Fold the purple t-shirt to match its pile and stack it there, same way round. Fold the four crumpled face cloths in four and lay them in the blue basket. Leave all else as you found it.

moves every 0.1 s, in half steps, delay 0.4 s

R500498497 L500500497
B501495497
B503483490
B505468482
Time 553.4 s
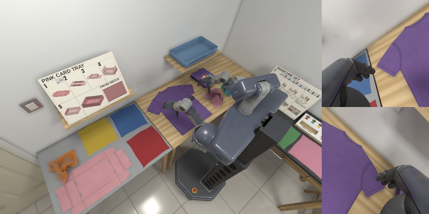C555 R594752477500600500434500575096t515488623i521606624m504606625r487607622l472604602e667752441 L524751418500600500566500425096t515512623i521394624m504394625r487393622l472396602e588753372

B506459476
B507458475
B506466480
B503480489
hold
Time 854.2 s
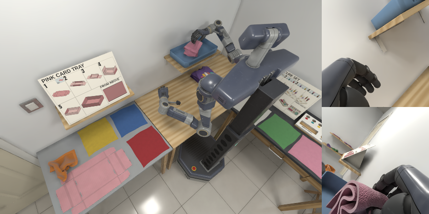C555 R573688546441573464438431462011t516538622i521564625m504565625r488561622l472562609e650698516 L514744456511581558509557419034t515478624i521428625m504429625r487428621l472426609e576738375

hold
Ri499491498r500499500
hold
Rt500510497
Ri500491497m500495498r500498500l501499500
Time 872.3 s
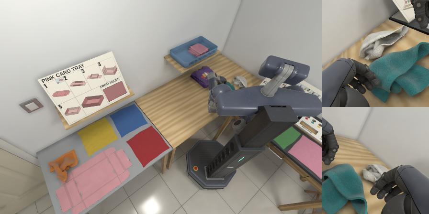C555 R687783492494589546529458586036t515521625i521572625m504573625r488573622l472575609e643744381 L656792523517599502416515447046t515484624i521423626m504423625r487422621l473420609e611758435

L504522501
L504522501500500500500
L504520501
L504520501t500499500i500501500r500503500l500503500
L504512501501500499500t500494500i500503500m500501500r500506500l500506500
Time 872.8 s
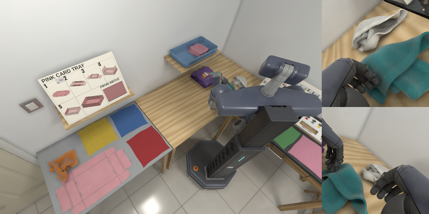C555 R687783492494589546529458586036t515521625i521572625m504573625r488573622l472575609e643744381 L659798525508600501416507446047t515484625i521422626m504422625r487422621l473420609e614756438

L503508500501500499500t500496500i500503500m500503500r500503500l500503500
L503508500t500496499m500501500r500504500l500504500
L504506501500500500500t501492499i500504500m500503500r500504500l500504500
L504506501501500499500t500497500m500505500r500503500l500503500
L503506500t500496500i500501500m500501500r500503500l500503500
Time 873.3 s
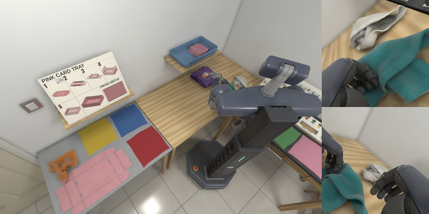C555 R686783492494589546529458586036t515521625i521572625m504573625r488573622l472575609e643744381 L661801526509600502416509446041t515481625i521426625m504424625r487426622l473424609e614755439

L503506497500500500500t499500500i500501500m500502500
L504506499501500499500t500499500i499500501r500504500l500504500
L504506499500500500500t500494499i499502500m500502500
L503506500497500503500t500497500i500502501m500504500r500503500l500503500
L504504501493500510500t500497501i500502501
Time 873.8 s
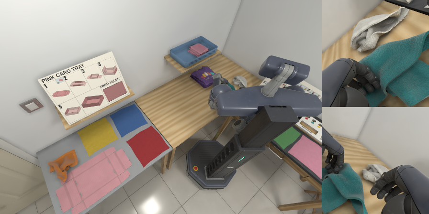C555 R687783492494589546529458586036t515521625i521572625m504573625r488573622l472575609e643744381 L662801526511599503417511446031t515475624i521431624m504428625r487431621l473429609e614755439

L504502501490500516500t500498501i500502501m500504501r500502500l500503500
L506504500487500521500m500504500l500502500
L506502500484500524500t500496499i500501500m500501500r500505500l500505500
L503504500489500517500t500491497i500504499m500502499r500506500l500505500
Lt499500500i500499501m500502501r501500500l500499500
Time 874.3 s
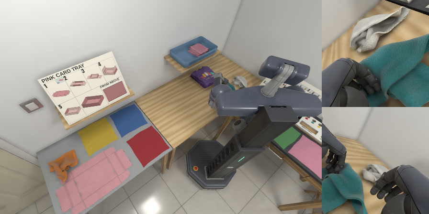C555 R687783492494589546529458586036t515521625i521572625m504573625r488573622l472575609e643744381 L663800527505600499416503446021t515471625i521437625m504433625r487435621l472433609e615752442

Lt500502501i500498501m500502501r500498500l500497500
Li500496501
R499500499 Li500496501
L497506494t500501500i500496501r500499500
L497500494
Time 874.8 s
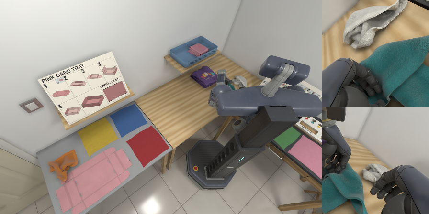C555 R687783492494589546529458586036t515521625i521572625m504573625r488573622l472575609e643744381 L664800528496600493417493445015t515468624i521439625m504436626r488437622l472435609e618747447

L499492496t500502500i500495501m499498500r500498500l500499500
L497492500500506500500t500503500i500493501m499497500r500497500l500498500
L496494507503514494500t500502500i500495501m500498500r500499500
L494496511504518490500t500504500i500493500m500496500r500496500l500496500
L494498511503518489500t500501500i500496500m501498500r500499500l500498500
L494498511503518489500t500505500i500493499m500495500r500495500l500495500
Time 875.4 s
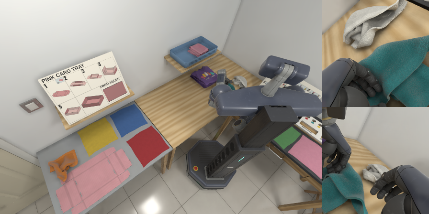C555 R686783492494589546529458586036t515521625i521572625m504573625r488573622l472575609e643744381 L663799528495600493416492447021t515471625i521434626m504436626r487435622l472433609e618747447

L494498511504518490500
L496502507503512494500i500499500
L499508501i500502500
L500510497i500504500
L500510497t500498500m500502500r500502500l500502500
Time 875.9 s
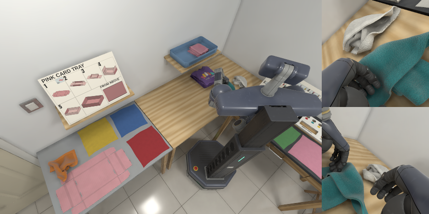C555 R686783492494589546529458586036t515521625i521572625m504573625r488573622l472575609e643744381 L662798531503600496408501461031t515475625i521427626m504431626r487431622l472428609e615743453

L500508497t500496500i500501500r500506500l500506500
Lt501491498i500503499m500503499
L497504497500500500500t500499500i500503500m500501500r501500500l501500500
Lt500499500i500502500m500502500r500499500l501500500
Li500503500r500499500
